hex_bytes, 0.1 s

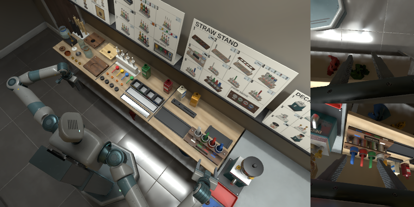R 292 1239 217, 33 71 62, -88 0 47, 90. L -675 1403 873, 0 100 0, -88 0 47, 55. Base. Camera 1488, -1 89 46, 100 2 0

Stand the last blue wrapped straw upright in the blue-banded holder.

done
